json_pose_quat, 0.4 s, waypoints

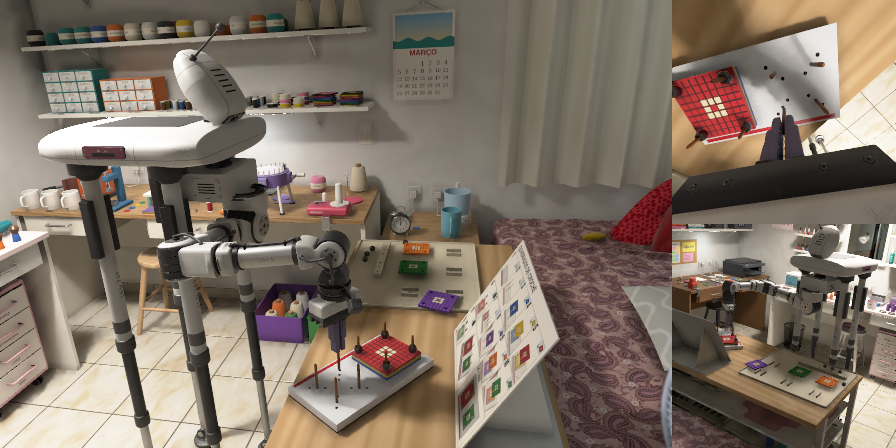R 618 -349 106, 0 -1 -100, -52 -86 1, 5. Base. Camera 923 -1232 723, -30 89 -34, 95 30 -5
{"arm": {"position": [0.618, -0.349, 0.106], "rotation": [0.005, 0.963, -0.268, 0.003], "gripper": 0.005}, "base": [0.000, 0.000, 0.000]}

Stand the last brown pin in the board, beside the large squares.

{"arm": {"position": [0.618, -0.346, 0.101], "rotation": [0.003, 0.963, -0.268, 0.000], "gripper": 0.000}}
